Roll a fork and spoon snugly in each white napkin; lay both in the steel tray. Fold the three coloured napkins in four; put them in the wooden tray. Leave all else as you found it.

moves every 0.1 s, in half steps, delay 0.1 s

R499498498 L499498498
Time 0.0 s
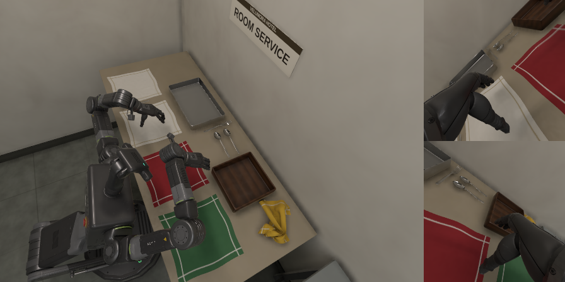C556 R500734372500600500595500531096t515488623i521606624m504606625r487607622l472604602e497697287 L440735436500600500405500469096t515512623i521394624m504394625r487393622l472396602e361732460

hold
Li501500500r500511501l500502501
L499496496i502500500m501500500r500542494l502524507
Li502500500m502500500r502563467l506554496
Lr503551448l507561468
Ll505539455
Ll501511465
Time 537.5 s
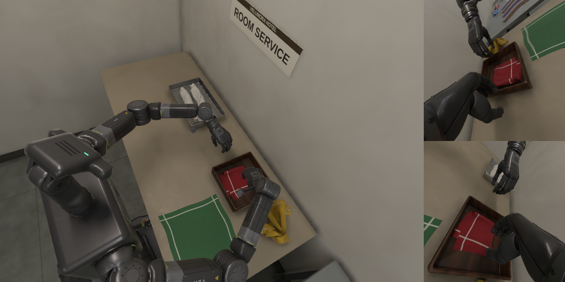C556 R563735352507600505476497597038t514521625i521573625m504573625r487574622l472576609e532706262 L532735400511599501427507568037t515479624i521427626m504426626r488427622l472424609e434692416

hold
hold
R499498498
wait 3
B494496497
B483489491
L496494493 B471482484
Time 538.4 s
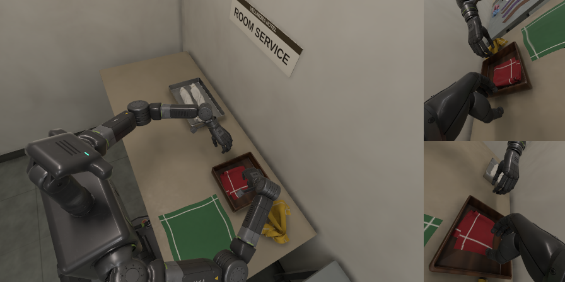C556 R563735351507600505476497597038t514521625i521573625m504573625r487574622l472576609e532706261 L532736399511599500428508569037t515479624i521427626m504426626r488427622l472424609e434692415

B461475478
B454471475
B448468472
B447468472
B448468472
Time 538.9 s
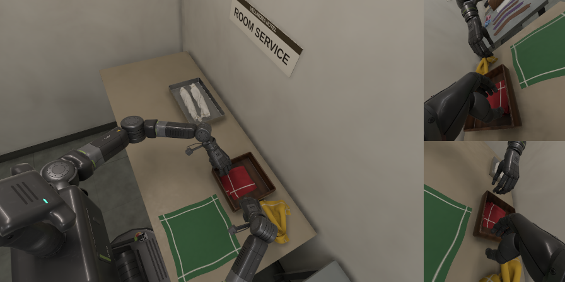C556 R555735312508600504485497599038t514521625i521573625m504573625r487574622l472576609e518706229 L528734363511599500434507575037t515479624i521427626m504426626r488427622l472424609e432692392

B452470474
B459475477
B469481483
B481488489
B492494496
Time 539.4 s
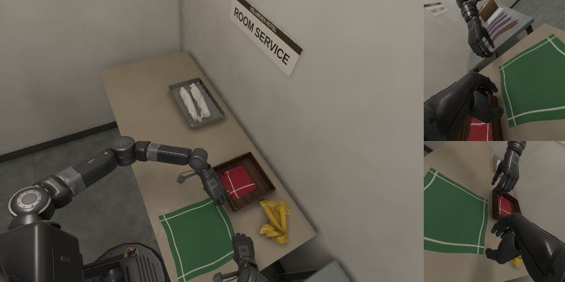C556 R544734278508600504493496600038t514521625i521573625m504573625r487574622l472576609e499706197 L521734331511599500441507580037t515479624i521427626m504426626r488427622l472424609e429692366

hold
hold
hold
hold
hold
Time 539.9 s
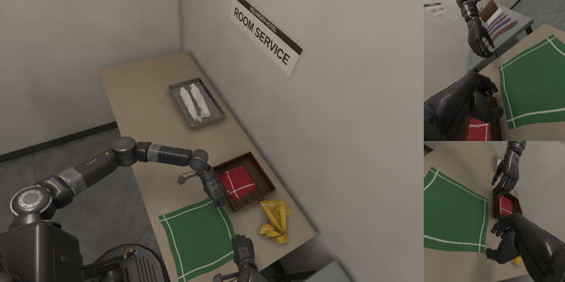C556 R545735278508600504493497600038t514521625i521573625m504573625r487574622l472576609e497706195 L522735331511599499441507580037t515479624i521427626m504426626r488427622l472424609e428692364

hold
hold
hold
hold
hold
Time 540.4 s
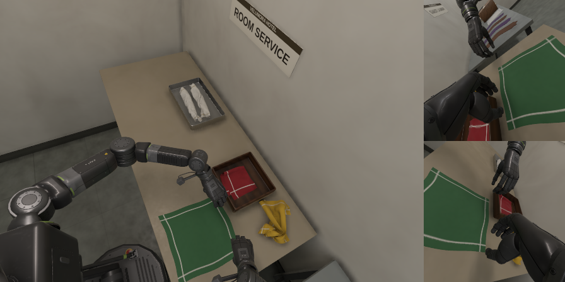C556 R544735278508600504494497600038t514521625i521573625m504573625r487574622l472576609e497706194 L522735331511599499441507580037t515479624i521427626m504426626r488427622l472424609e428692364

R501500504 L497500505
R505506511501498502500 L497506513501502502500
R507512519499496502500 L499514519
R511516524499496502500 L503522520499504502500
R513524523499496502500 L506528521499504504500
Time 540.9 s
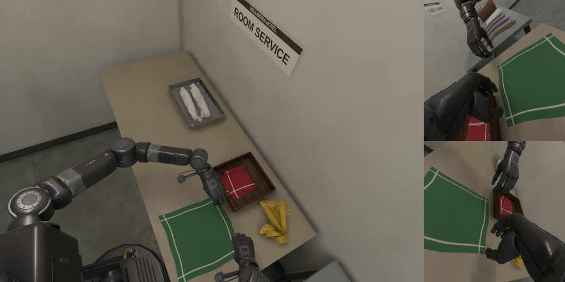C556 R546737280506600503492497600038t514521625i521573625m504573625r487574622l472576609e498705198 L522737333510599499442507581037t515479624i521427626m504426626r488427622l472424609e428692363

R514534521499496504500 L507534519499504504500
R513538517499496504500 L508538512499504504500
R510540514501496502500 L509542510499504504500
R507542509501494502500 L508542506499504504500
R505542503499494504500 L507540504499504504500
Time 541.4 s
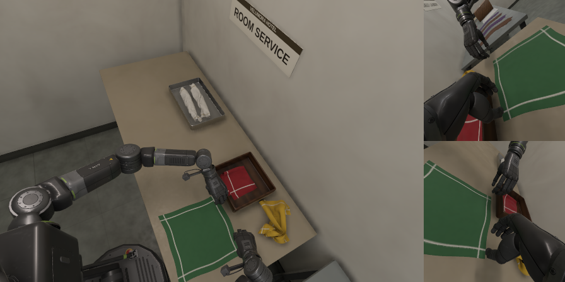C556 R549747286503600503488498599038t514521625i521573625m504573625r487574622l472576609e497705208 L524748338506600497445506583037t515479624i521427626m504426626r488427622l472424609e433696358

R504538501 L507534502
R500532500499498502500 L504530501501504502500
R499524498 L500524500501502502500
R499516498500498500500 L499516498501502502500
R498508499500498500500 L498506499
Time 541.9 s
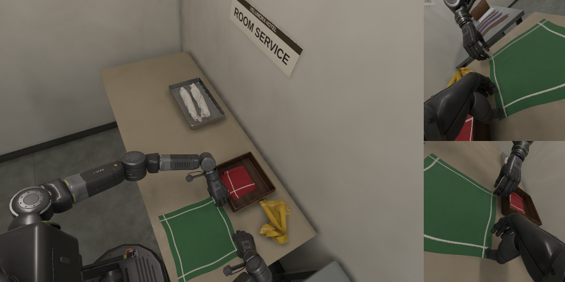C556 R550756286500600502485498599038t514521625i521573625m504573625r487574622l472576609e496704214 L526756339503600496447505585037t515479624i521427626m504426626r488427622l472424609e439698351

hold
R498496499
hold
R498498499 L498498499
R498508499 L498506499
R498516499 L498516499
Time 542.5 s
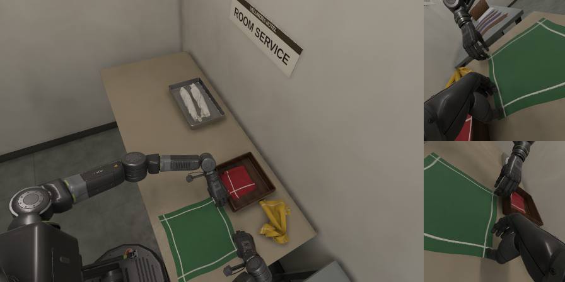C556 R550757286500600502484498599038t514521625i521573625m504573625r487574622l472576609e496704216 L525757339503600497447504585037t515479624i521427626m504426626r488427622l472424609e439698350

R498520501 L498522499
R498520501 L498520499
R498520499 L498520499
R498518499 L498518499
R498510499 L498510499
